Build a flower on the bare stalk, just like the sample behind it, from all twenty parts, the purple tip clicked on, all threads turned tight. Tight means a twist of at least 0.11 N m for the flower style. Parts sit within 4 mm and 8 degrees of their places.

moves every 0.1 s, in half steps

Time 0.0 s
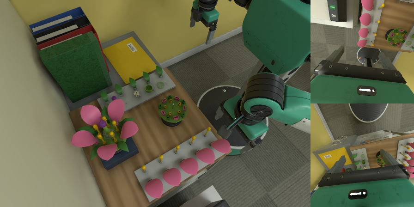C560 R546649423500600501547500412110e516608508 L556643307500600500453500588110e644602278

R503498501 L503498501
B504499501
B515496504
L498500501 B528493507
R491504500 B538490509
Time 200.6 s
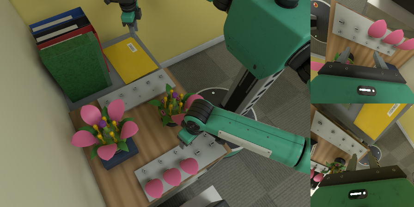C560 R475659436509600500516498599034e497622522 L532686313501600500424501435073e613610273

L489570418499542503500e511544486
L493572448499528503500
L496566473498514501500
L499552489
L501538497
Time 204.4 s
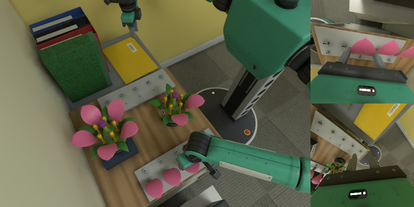C560 R475659436509600500516498599034e497622522 L532701298500600500412500452068e618621269

L502390504500522500500
L494380514499540498500
L485384529499556498500
L474396551497566499500
L463410571497572499500e446458531
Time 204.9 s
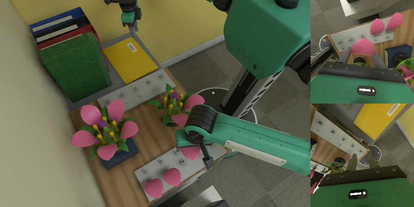C560 R475659436509600500516498599034e497622522 L528671307500600499400500498068e617609272

L454428589497574499500e430462539
L448446599498574501500e421474543
L445468602498572501500e414486546
L442484606498572501500e411498550
L444506605498570501500e411506554
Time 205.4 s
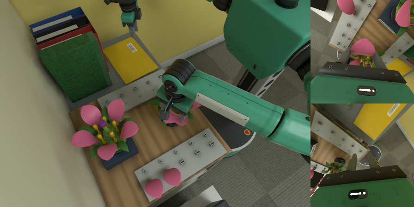C560 R475660436509600500516498599034e497622522 L513661334499600497422501562068e596602284

L446526600499566503500e417516554
L454548584501552502500
L465562566501534502500
L481566538501520502500
L492560520501510502500
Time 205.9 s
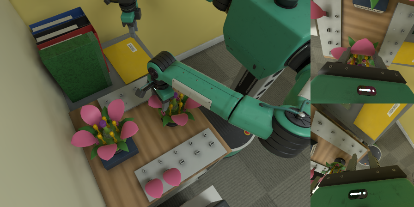C560 R475660436509600500516498599034e497622522 L503676352497600498449501586068e578609295

L499548507
L503534501
L504522498
L504512498
L504506498
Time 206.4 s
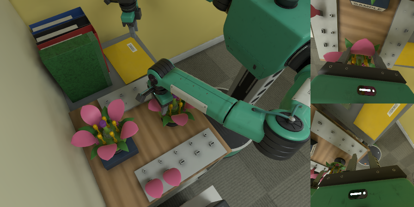C560 R475660436509600500516498599034e497622522 L503683353497600498450500586068e577614295

hold
hold
hold
hold
hold
L504498498
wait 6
L502502499501502502500
L500506500
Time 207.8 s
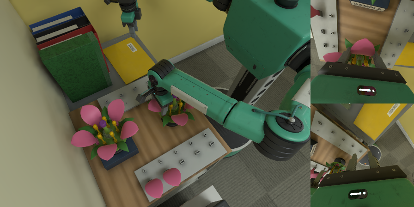C560 R475660436509600500516498599034e497622522 L503684352496600498450500587068e577615295

L500508500503502501500
L502508499
L504510498
L504510500
hold
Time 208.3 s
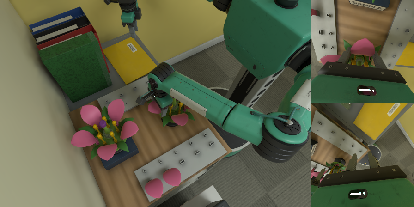C560 R475660436509600500516498599034e497622522 L503687353496600499451499587068e577617294

L502500499
hold
hold
L502506499
L502514499
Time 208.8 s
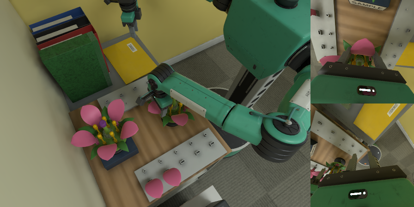C560 R475659436509600500516498599034e497622522 L502688352496600499451499587068e577617294

L504512498
L504506498500500500510
hold
hold
L503498501
hold
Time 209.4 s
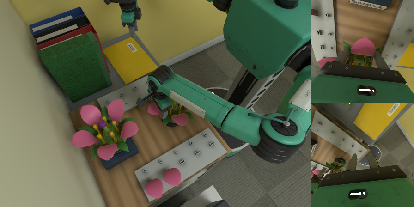C560 R475660436509600500516498599034e497622522 L502690352496600499451499587078e576618294

hold
hold
L504476498e500484504
L505456496500498500500
L507452479500492500500
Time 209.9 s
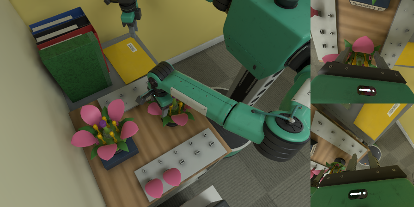C560 R475660436509600500516498599034e497622522 L503684352496600499450499586078e577615294

L509464455500482500500
L515478426500460500500
L519492402502436499495
L522504389502418499500
L522510389502410499500e544498467
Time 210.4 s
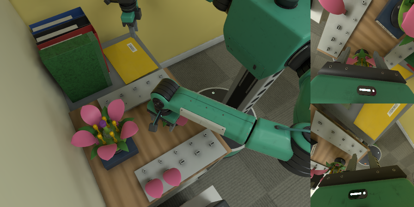C560 R475659436509600500516498599034e497622522 L506681328498600498412499548073e588613286

L521518392502406499500
L520524395502406499500
L520532399502410499500
L517538407502418499500
L514548420500432500500
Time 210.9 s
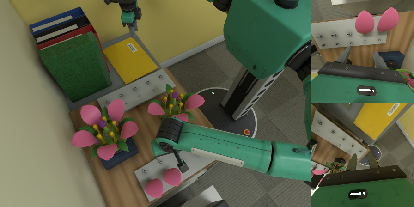C560 R475659436509600500516498599034e497622522 L510690301500600500405500468073e599616278

L512554434500450500500
L509554455501470502500
L507552474501486502500e496522497
L504544489
L502534499498498501500
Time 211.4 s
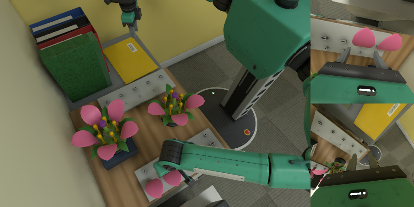C560 R475659436509600500516498599034e497622522 L512704293500600500414500450073e601622275

L503522501
L503512501
L502506499
hold
L503498501
hold
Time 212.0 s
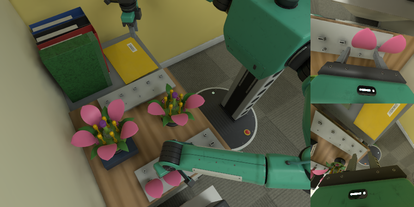C560 R475660436509600500516498599034e497622522 L512707293500600500414499449073e601624276

L504498498
L507502492500502500500
L511504486
L513506480
L513504480
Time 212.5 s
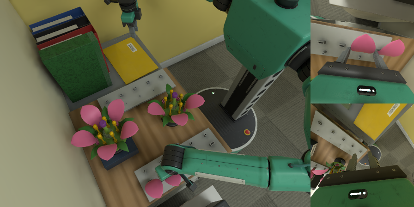C560 R475659436509600500516498599034e497622522 L514708289500600500413500450073e602625275

L511502486
L507500492
L505500497
hold
L503498501500500500460
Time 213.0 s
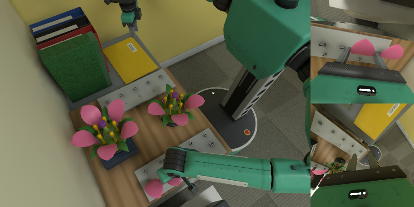C560 R475659436509600500516498599034e497622522 L515709288500600500413500450073e604625274

L502498499500500500460
L502498499500500500460
L502498499500500500490
L503498501500500500490
L503498501500500500490
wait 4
L503472501
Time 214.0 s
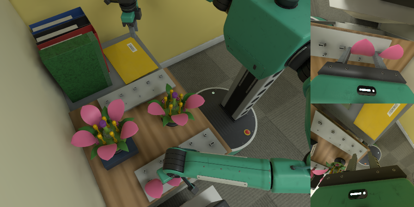C560 R475659436509600500516498599034e497622522 L515709288500600500413500450068e604625274

L503442501
L503410501500494500500
L504388503500486500500
L503378512500474500500e507440510
L505382524500462500500
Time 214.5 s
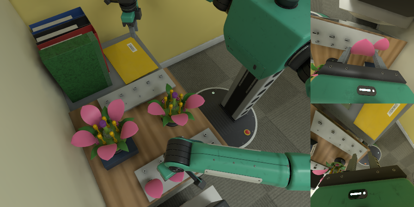C560 R475659436509600500516498599034e497622522 L515685288500600500419500441068e607614274

L508390547499450498500
L513404572499442498500
L514420593499436498500
L517432603501432497500e485444529
L518444609501430497500
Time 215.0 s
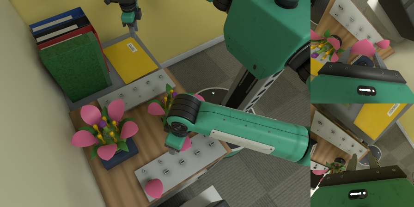C560 R475659436509600500516498599034e497622522 L518660309501600499463500407068e606599280

L518452614502430499500
L517462618502430499500
L518470620502430499500
L519478622501430497500e468448553
L520482624501430497500
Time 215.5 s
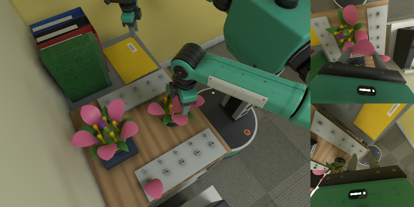C560 R475660436509600500516498599034e497622522 L522651340503600500527500404068e600585291

L518488625502430499500
L517496623503430501500
L518510620503432501500
L517526612502438499500e460464573
L513546587502452499500e461480561
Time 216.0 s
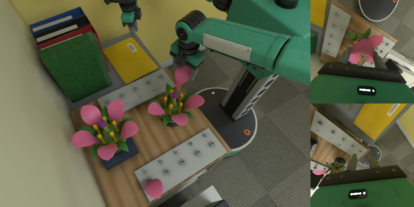C560 R475659436509600500516498599034e497622522 L527653373502600502579500439068e591572310

L509562556503464501500e464498540
L505580524503474501500e464516522
L502590504503480501500e464526513
L501584497502488499500
L502566499500494500500
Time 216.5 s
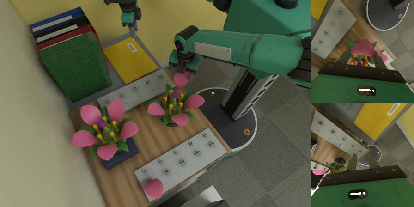C560 R475660436509600500516498599034e497622522 L528674381502600504591500459068e582575316

L504548500
L504534500
L502522499
L502514499
hold
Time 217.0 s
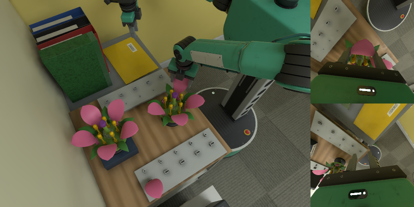C560 R475659436509600500516498599034e497622522 L528683381502600504591500460068e578578318

hold
hold
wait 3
L504504498
L505508496497500499500
L504510498
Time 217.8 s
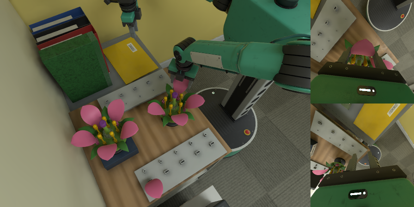C560 R475660436509600500516498599034e497622522 L528684381502600503591499460068e578579318

L502510499
L504510498
L504510498
hold
hold
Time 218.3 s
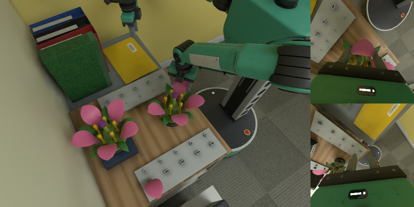C560 R475660436509600500516498599034e497622522 L528687380502600503591499460068e577580319

hold
L502506499
L502514499
L502512499
L504506500501500502510
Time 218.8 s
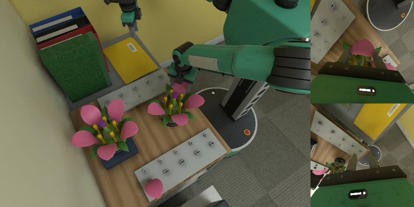C560 R475660436509600500516498599034e497622522 L528689380502600503591499460068e576581319

L504502500
hold
hold
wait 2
L504472498
L503444496500502500500
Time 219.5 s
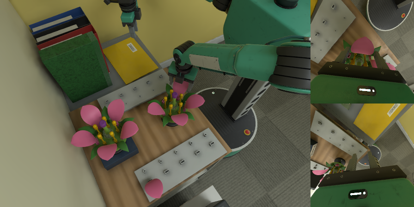C560 R475660436510600500516498599034e497622522 L528686380502600503591500459078e577580319

L498426487500508500500
L495424471500514500500
L483434437500528500500
L472450407500546500495
L465470386500562500500
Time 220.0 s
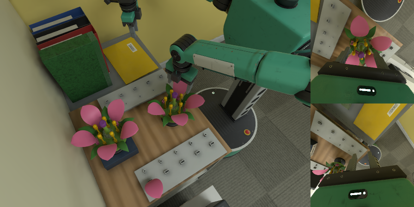C560 R475659436509600500516498599034e497622522 L522669365502600503577500436073e586579307

L464484380498574501500
L464496380498582501500e518550445
L462504381499584503500e514550451
L462510381499584503500
L464516380499584503500
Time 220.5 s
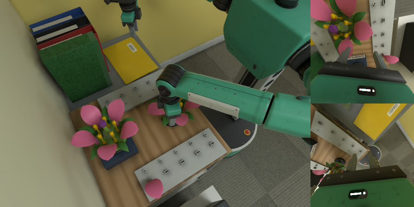C560 R475659436509600500516498599034e497622522 L511670332503600501511500401073e592592292

L464522380499584503500
L463528382499584503500
L463536387499584503500e491556482
L464542389500582504500e489552487
L465552392499576503500
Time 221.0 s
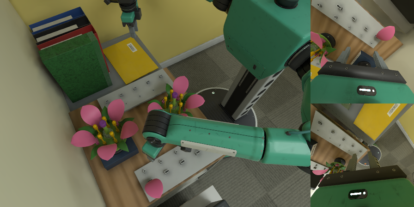C560 R475660436509600500516498599034e497622522 L501679301501600500438500421073e592607284

L469562399499568503500
L472572416501552502500
L477576434501536502500
L484572459499522503500
L492564479
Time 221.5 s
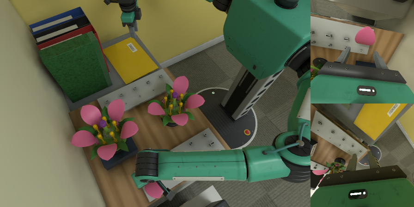C560 R475660436509600500516498599034e497622522 L494699283501600501414501449073e587623284

L497550495498504501500
L500536500
L501522502
L503514501
hold
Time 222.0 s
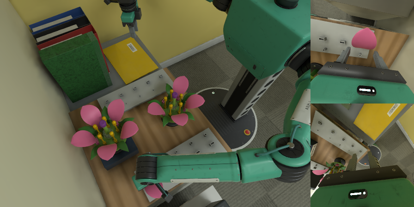C560 R475659436509600500516498599034e497622522 L494707282501600500413500450073e585628285

hold
hold
L505502493501496502500
L510504484
L515506480500496500500
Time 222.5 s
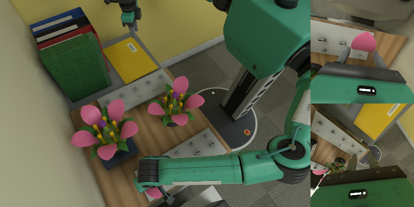C560 R475660436509600500516498599034e497622522 L495708280500600500414500448073e586629284

L514504482
L512502488
L509500491
hold
hold
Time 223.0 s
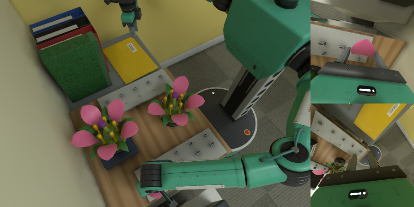C560 R475659436509600500516498599034e497622522 L497709277500600500415500448073e588629283

L503498501500500500460
L503498501500500500460
L503498501500500500460
L503498501498500501490
L503498501500500500490
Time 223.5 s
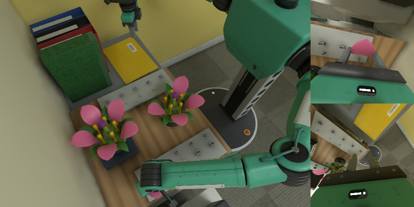C560 R475659436509600500516498599034e497622522 L497709278500600500415500448068e588629283

L502498499501500502490
hold
hold
hold
hold
L503470501
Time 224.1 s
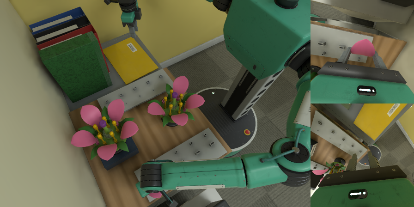C560 R475660436509600500516498599034e497622522 L497708277500600500415500448068e588629282

L503438501500502500500
L503402501500512500500e503450505
L504382505500524500500
L504376522500540500500
L507388546499556498500
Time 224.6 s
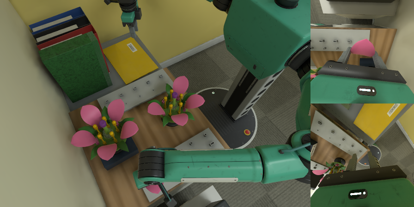C560 R475659436509600500516498599034e497622522 L497681281499600500405499469068e591617282

L509404573497572499500
L510420598500586500500
L510436613500594500500
L511448619500598500500e487472520
L511458624500598500500
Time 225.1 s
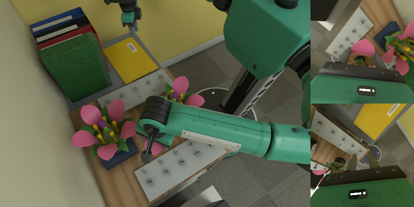C560 R475660436509600500516498599034e497622522 L499662309499600499414499551068e592606285

L511464628500598500500
L511474628500598500500
L511480628500598500500
L514486629500596500500e459494535
L512490630501596502500e457496539
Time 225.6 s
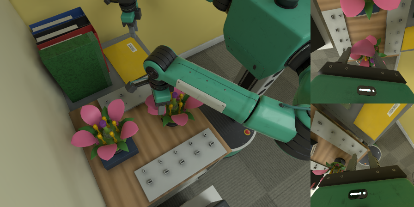C560 R475659436509600500516498599034e497622522 L502656344498600500488500599068e584603292

L512496630501596502500e452504543
L513506627500592500500
L511522615500576500500
L509540596501558502500
L507560556503540501500
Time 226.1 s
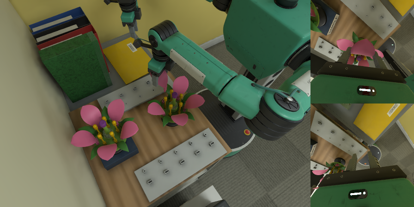C560 R475660436509600500516498599034e497622522 L504663374498600501556500583068e571606304

L506572522503526501500
L503574501501514502500e489540496
L503570496500508500500e489532501
L503554501
L503540501
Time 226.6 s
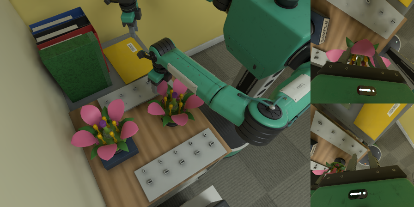C560 R475660436509600500516498599034e497622522 L505681376498600502564499577068e568616304

L502524499
L503516496
hold
L504500498
hold
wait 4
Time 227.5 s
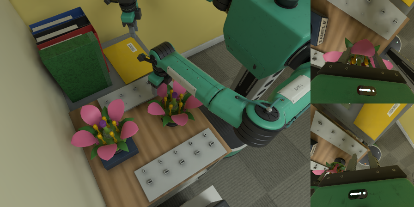C560 R475660436509600500516498599034e497622522 L505684375498600502564499577068e568618304

L501500502
L500500504501500502500
L502502504
L503504501
L504506498
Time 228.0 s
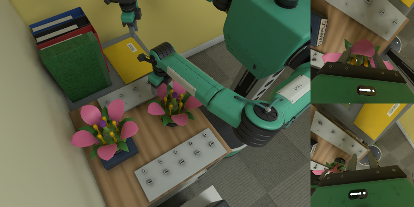C560 R475660436509600500516498599034e497622522 L504685376497600503564500577068e567619304

L504508498
L504508500
L503506501
L502504499
L502500499
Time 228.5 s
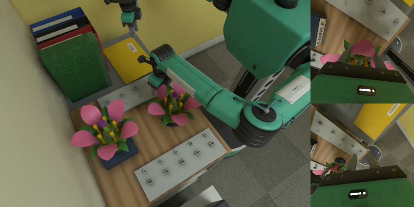C560 R475660436509600500516498599034e497622522 L504687376498600503564499577068e567620304

hold
hold
L502506499
L502514499
L502512499
L504506498500500500510
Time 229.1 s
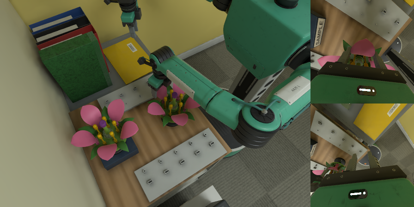C560 R475660436509600500516498599034e497622522 L504689376498600503564499577070e567621304

hold
hold
L503498501
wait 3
L504474498
L504446498500496500500
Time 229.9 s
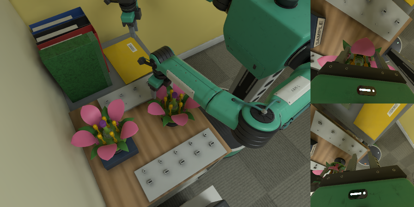C560 R475660436509600500516498599034e497622522 L504688376498600503564499577078e567621304

L504422498500488500500
L508410494500478500500
L520408472501460502500e530446483
L534418446501444502500e548446466
L549434423500434500500e564458449
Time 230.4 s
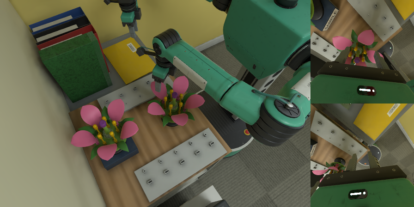C560 R475660436510600500516498599034e497622522 L508666370496600502539500592078e574607300

L556450410502428499500e574468442
L559462402502426499500e582474440
L560470400500426500500
L563478401499428498500
L563484401501430497500
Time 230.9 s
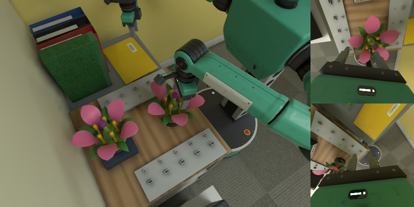C560 R475659436509600500516498599034e497622522 L523656344496600500472499596078e597601284

L559492402500444500500e587500455
L556498410500462500500e582502462
L543500432500478500500
L528502457
L513502480499498498500
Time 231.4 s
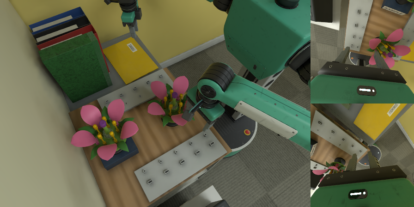C560 R475659436509600500516498599034e497622522 L535655323496600499442498582078e617602274

L505500496
hold
hold
hold
hold
